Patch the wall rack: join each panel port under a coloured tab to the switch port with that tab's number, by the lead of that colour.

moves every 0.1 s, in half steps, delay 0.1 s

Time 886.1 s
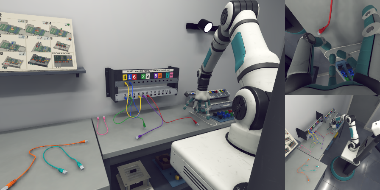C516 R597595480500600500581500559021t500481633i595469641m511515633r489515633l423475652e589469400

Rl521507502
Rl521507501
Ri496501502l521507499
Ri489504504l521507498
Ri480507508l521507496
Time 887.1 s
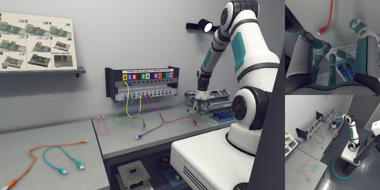C516 R597595480500600500581500559021t500481633i570477650m511515633r489515633l484495650e589469400

Ri480507499l517506488
Ri480506498l516505487
Ri480506496l513504488
Ri481506495l509503489
Ri481506494l506503491
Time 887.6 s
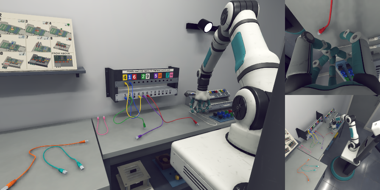C516 R597595480500600500581500559022t500481633i537488650m512516633r489515633l511503633e589469400

Ri482506492l504502492
Ri483506491l503502493
Ri483505490l503502493
Ri484505489l502501493
Ri485505488l502501493
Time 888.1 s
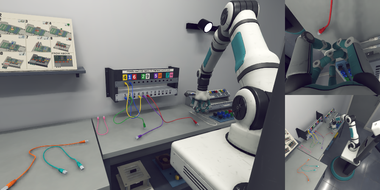C516 R597595480500600500581500559022t500481633i513496640m512516633r489515633l518506621e589469400

Ri486505487l501500493
Ri487504486l501500493
Ri488504486l501500494
Ri488504486l500500494
Ri489504485l499499494
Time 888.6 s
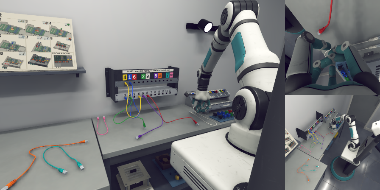C516 R597595480500600500581500559022t500481633i496501627m512515633r489515633l522507607e589469400

Ri489504485l499499495
Ri490503485l498499495
Ri491503486l498499496
hold
hold
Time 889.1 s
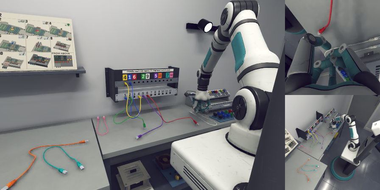C516 R597595480500600500581500559022t500481633i487504616m512515633r489515633l522508592e589469400

hold
R489510483510496508500i495502492l499499503
R479524469519492514500
R476528461521490517500
R476528465520490515500
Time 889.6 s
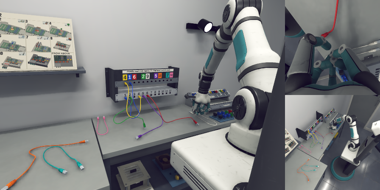C516 R594598476494599508578500562022t500481633i486504615m512515633r489515633l521508590e589467397

R479528473517492515500
R482528481512496511500
R487526492509498506500
R490524500
R494520502
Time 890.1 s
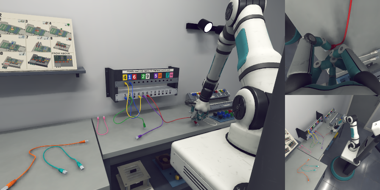C516 R588606471484597519575499566022t500481633i486504615m512515633r489515633l521508589e590466395

R497514502
R499510498
R501508497
R501508497
R502508499
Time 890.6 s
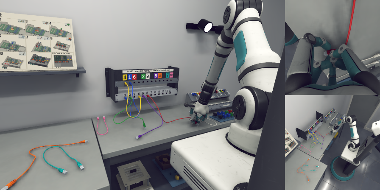C516 R588610472483597519575500566022t500481633i486504615m512515633r489515633l521508589e590468398

R502506499
hold
hold
hold
Rt500513505m495493501r505493501
Rt500518498
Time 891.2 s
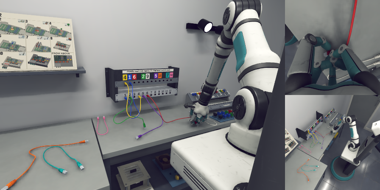C516 R588611472483597519575500566022t500481633i486504615m511515633r489515633l521508589e590469399

Rt500522489m495493501r505493501
Rt500525481m494492498r505492499
Rt500524480m494491497r504490498
Rt500523479r503487496
Rt500523479m495487494
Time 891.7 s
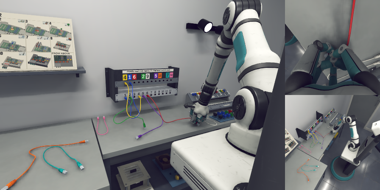C516 R588611472483597519575500566008t500499634i486504615m507514639r492517641l521508589e590469399

Rt500522478
Rt500521477
hold
hold
hold
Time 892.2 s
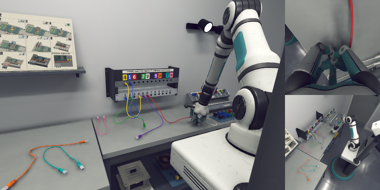C516 R588611472483597519575500566012t500506630i486508613m506515641r490517643l521508588e590469399

hold
hold
R499494498
R499492498
R501492497
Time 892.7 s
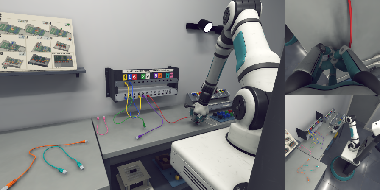C516 R588610472483597519575500566013t500507629i486508612m506515641r490517643l521508587e590469399

R501492497
R503488498
R504484495
R506480494
R503480493
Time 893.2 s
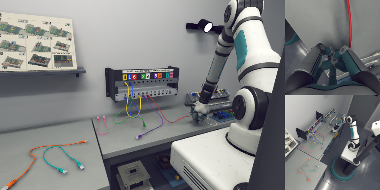C516 R588608471484597520575499566014t500508629i486509611m507515641r490517643l521509586e590467397

R503480493
R504480495
R505486497
hold
hold
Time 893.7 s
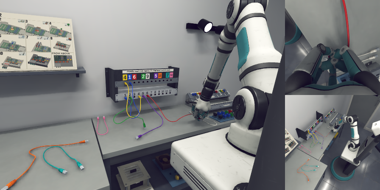C516 R589604470483597520575499566013t500509628i486509611m507514641r490517642l521509586e590465394

hold
hold
R497474514498510494500
R495452532497520488500
R493442539495526486500
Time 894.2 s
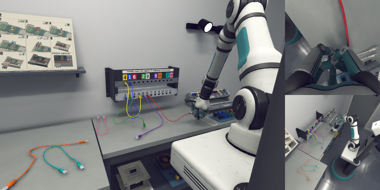C516 R589600473487597519578498563013t500509628i486509611m507514641r490517642l521509586e590464393

R496444537497528488500
R498440533501532497500
R498438526504538507500
R499436520513542515500
R498434516519546521500
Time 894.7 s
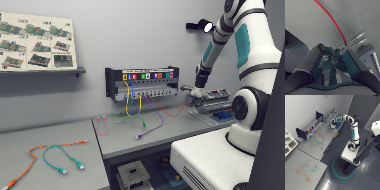C516 R588585482496598522593496537013t500509628i486509611m507514641r490517642l521509586e586461389

R501434512518546524500
R501434512518546526500
R500434514519546531500
R501436512516546535500
R501436512515546536500
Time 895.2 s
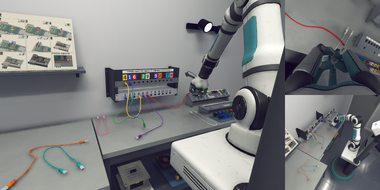C516 R587567486486590542598518495013t500509628i486509611m507513641r490516642l521509586e587455377

R501440509514546534500
R501448504511548534500
R500456500509552535500
R499464498506552534500
R499466498506552534500
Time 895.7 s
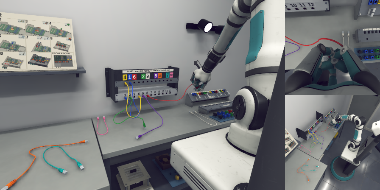C516 R587554489481580557580546461013t500509628i486509611m507513641r490517642l521509586e586452367

R501468497505550535500
R501468497504548538500
R501468497505548540500
R501468497507546536500
R501478497506536527500
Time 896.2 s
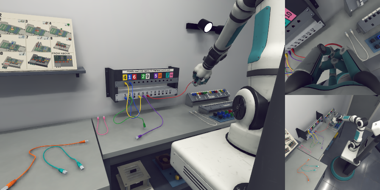C516 R587545489485571569529570435013t500509628i486509611m507513641r490516642l521509586e585450359

R501488497504520517500
R502510496500496500500
R504530495499474484500
R503548493498458475500
R502556492499450470500
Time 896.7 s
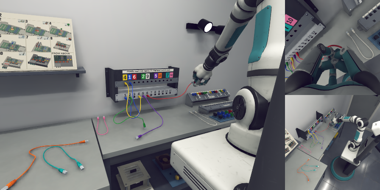C516 R587546488485569571523572435013t500509628i486510610m507513641r490517642l521509586e585449358

R502558489502446467500
R502560489505446468500
R502560489504444471500
R502558489503442472500
R501556487504442471500
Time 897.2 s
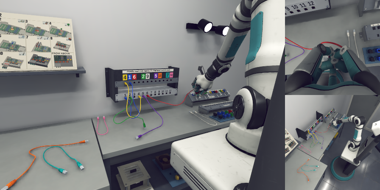C516 R587563485471574560572558463013t500509628i486509611m507513640r490517642l521509586e588452369

R499556488504444471500
R497552488501446470500
R494550487499446467500
R491544487499448462500
R491540487497452461500
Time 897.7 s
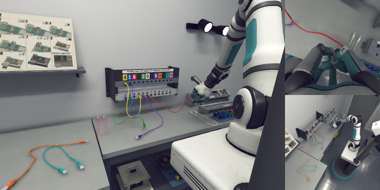C516 R586579482467583545594533508013t500509628i486509610m507513640r490517642l521509586e591457380

R489536488494452463500
R488536486491450465500
R488536486490448468500
R489536488489446469500
R489538488488446472500
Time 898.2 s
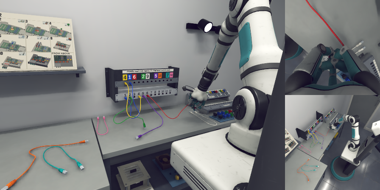C516 R583589478479594526586505550013t500509628i486509611m507513640r490517642l521508586e588460387

R488538486486444476500
R488538486483444478500
R489536488484446480500
R492534491487458485500
R496532493492472488500
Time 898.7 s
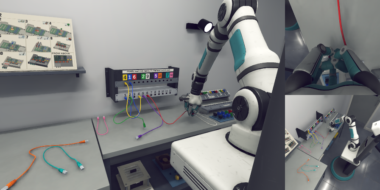C516 R580599475491599507555499584013t500509628i486509610m507513640r490517642l521508586e584467397

R497528495496486493500
R499526496
R502524499
R502524499
R502514499
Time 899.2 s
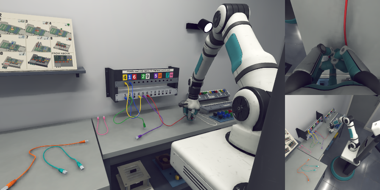C516 R580608474496600502543500590013t500510628i486509610m507513640r490517642l521508586e583471402

hold
hold
hold
hold
Rt500489508m508508506r496505499
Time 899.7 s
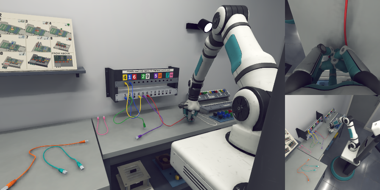C516 R580609474496600502543500590012t500509628i486509611m507513640r490516642l521508586e583472403

Rt500490504
Rt500490504m508508505r496505499
Rt500490503r495507500
Rt500490503m502502501r497503503
Rt500490502r500498502
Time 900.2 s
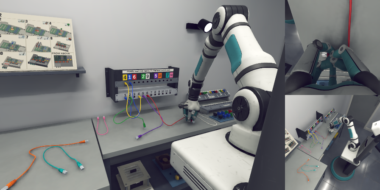C516 R580609474496600502543500590020t500498633i486505613m515520646r486522641l521507588e583472403

Rt500490502r502495502
Rt500489502r501497501
Rt500487503r500499502
Rt500487503r499501502
Rt500491503
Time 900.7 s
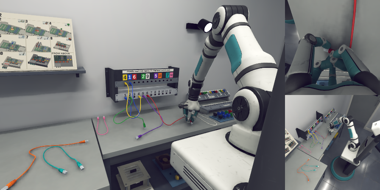C516 R580609474496600502543500590033t500478638i486505614m515521647r485521645l521507588e583472403

hold
Rr500500501
Rt500499501
Rt500498501
Rt500498502
R500496500t500498502
R502496503t500498502
R504496507t500498502
R507496507t500497503
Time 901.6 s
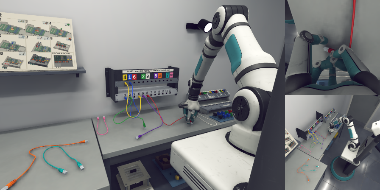C516 R580609475496600502543500590040t500469643i486505614m515521647r484521647l521507588e583472403

R506496508t500496503
R507498510t500496502
R507498510
Rt500499501
hold
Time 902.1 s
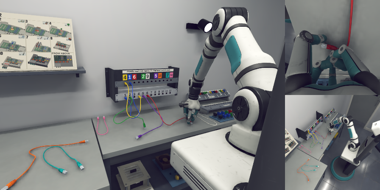C516 R581608478496600502543500590043t500464646i486505614m515521647r484521647l521507588e584473405

hold
hold
hold
hold
hold
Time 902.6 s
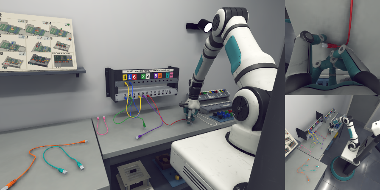C516 R582608478496600502543500590043t500463647i486505614m515521647r484521647l521507588e584473405

R501486502
R502474503
R503466505
R504464507498500497500
R508460516496500491500
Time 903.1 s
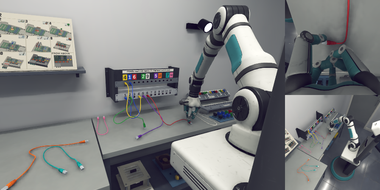C516 R582605479496600502543500590043t500463647i486505614m515521647r484521647l521507588e584472403

R511456527494500487500
R512454533492500484500
R514458532492500481500
R510474518
R503490505
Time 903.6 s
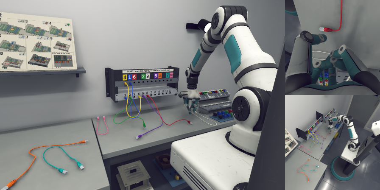C516 R584594485506600497543500590043t500464647i486505614m515521647r484521647l521507588e582473404

R502498499499500498500
hold
hold
hold
R502502496500514500500t500494498i512495517m508512499r492511499l488496531
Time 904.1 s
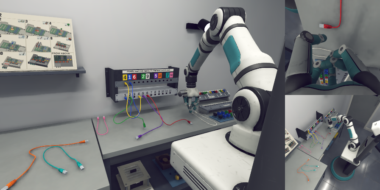C516 R585592487510599495543500590043t500464647i486505614m515521647r484521647l521507588e581473405

R506504494499526498500t500498494i566478540m507510494r493510494l437479563
R507506496499532498500t500502490i624460514m504506490r496506490l374459543
R507506496499534498500t500508488i612464495m499498488r501498488l375459513
R508506494498534497500t500510491m496494491r504494491
R508504494498532497500t500509495i525492482m495492495r505492495
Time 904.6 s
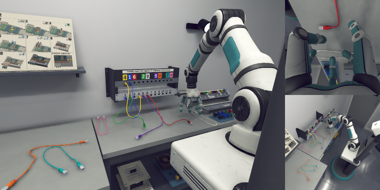C516 R586593486510599493559500581055t500463639i568478653m521528639r479528639l444482653e582475406

R507504496499532498500t500506499m494492499r506492499
R506506494499532498500r504496500
R507506493499532498500t500502500m497496500r503496500
R508506494497532499500t500504499m497496499r503496499
R508504494496532498500t500506500
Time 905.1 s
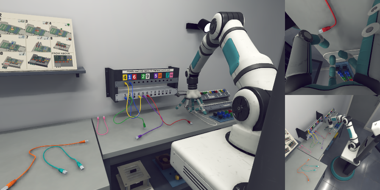C516 R588595485509599488581500559033t500474633i610464632m514519633r486519633l389464631e583477408

R507504496496530498500
R505502497499520498500t500499500
Rt500502498i502499498m498497499r502497499l500500499
Rt500502500i503499497m500500501r500500501l499500499
Rt500503499i502499498m499499499r501499499
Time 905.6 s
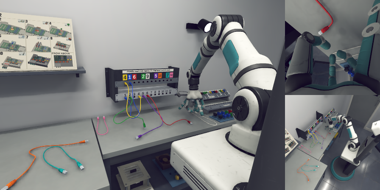C516 R590597484507598484592500538023t500478632i610464632m511515632r489515632l389464631e584478409

Rt500505498i499500500m498497498r502497498l501500500
Rt500500501i503499497m501501500r500501500l496499496
Rr499501501l496499496
Ri504499496l494498494
Ri504499496l496499496
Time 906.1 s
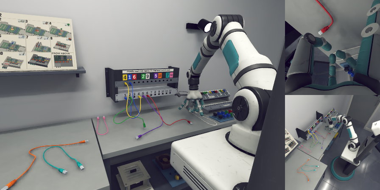C516 R590597484507598484592499538018t500483632i609465633m510514631r490514631l392465633e584478409

hold
Ri502499498m500500501l496499496
Ri506498494l494498494
Ri497501503l502500502
Ri495502504l510503508
Rl515505512
Rl518506512
Ri502499498l519506511
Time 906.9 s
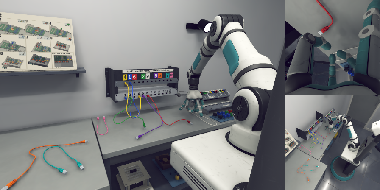C516 R590597484507598484592499538022t500481633i603467638m511515633r489515632l401468640e584478409

Rl520506509
Rl520506508
Rl521507507
Rl521507505
Rl521507503
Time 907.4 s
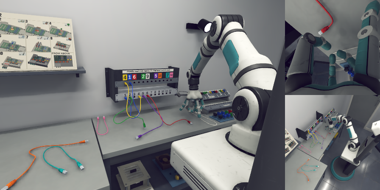C516 R590597484507598484592499538022t500481633i601467639m511515633r489515632l430477654e584478409

Rl521507502
Rl521507500
Ri507498495l521507499
Ri499500500l521507497
Ri494502504l521507496
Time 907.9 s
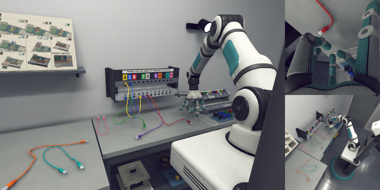C516 R590597484507598484592499538022t500481633i603466638m511515633r489515632l461487656e584478409

Ri481506511l520506494
Ri481506510l520506493
Ri480506509l519506491
Ri480507507l518506490
Ri479507505l517506489
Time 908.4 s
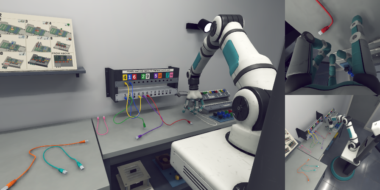C516 R590597484507598484592499538021t500481633i578474652m511515633r489515632l488496648e584478409

Ri479507504l516506488
Ri479507502l515505487
Ri479507501l514504486
Ri479507499l510503488
Ri479507498l507503490
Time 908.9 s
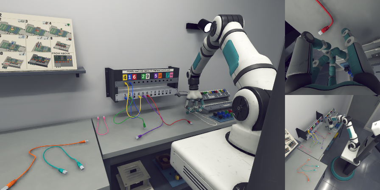C516 R590597484507598484592499538022t500481633i548484657m512516633r489515632l511503631e584478409

Ri479507496l504502492
Ri479507495l503502493
Ri480507493l502501493
Ri480506492l502501493
Ri481506490l501500493
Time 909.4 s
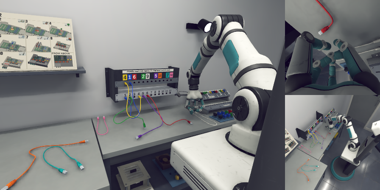C516 R590597484507598484592499538022t500481633i514496651m511516633r489515632l520506616e584478409

Ri483505490l501500493
Ri488504491l501500493
Ri492503493l500500493
Ri494503494l500500493
Ri494502494l500500493
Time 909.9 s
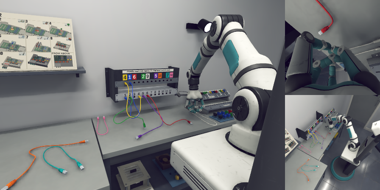C516 R590597484507598484592499538022t500481633i494501639m511516633r489515632l521507605e584478409

Ri495502494l500500493
Ri496502494l499500493
Ri496502494l499500494
Ri497502494
Ri497502494
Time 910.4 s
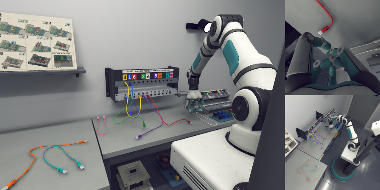C516 R590597484507598484592499538022t500481633i488503631m511516633r489516633l520507594e584478409

Ri497502494
R498500497i497502493
R487512492498504501500i497502493
R475526488497508499500i497502493
R470534484494508499500i497502493l500499500
R470532484494508499500i497502492
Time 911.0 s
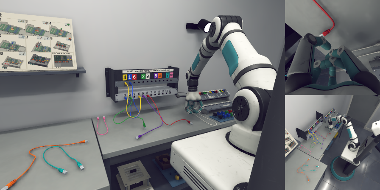C516 R587600483507598482593500536022t500481633i485504623m511516633r489516633l520507592e583479410

R478530486496506498500i497501492
R484528487499504498500i497501492
R494526487i496501491
R499524488498502501500i496502491
R502518492i496502490
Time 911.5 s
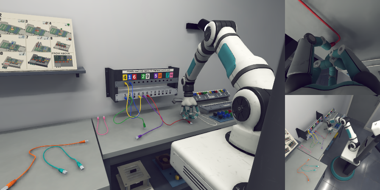C516 R581608479507598479595500531022t500481633i485504618m511515633r489515633l520507590e580483413

R502514496500500500500i496502490
R502510496
R501510497
R502508499
R502508499
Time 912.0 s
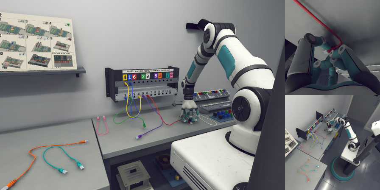C516 R582612478507597478595500531022t500481633i486505614m511515633r489515633l521507589e580485414

hold
hold
hold
Rt500512505m495493501r505493501
Rt500517499
Rt500522489m495493501r505493501
